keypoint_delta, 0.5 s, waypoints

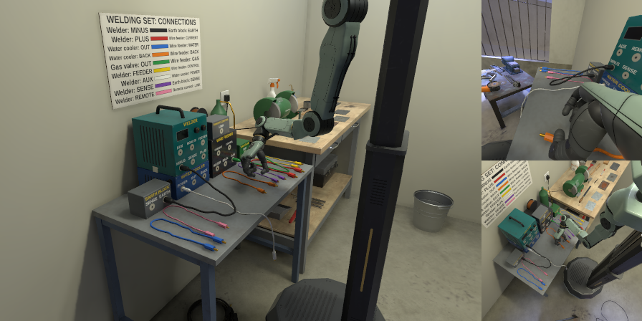R 78 605 1343, 24 89 -39, -81 -4 -59, 20, tips 22 28 129, 23 81 130, 8 52 90, -13 48 80. Base. Camera 1480, 0 37 93, 100 0 0

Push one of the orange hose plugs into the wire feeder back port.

R498538497519490496529493497t500503500i500500500m500500499r500500501 B500500500
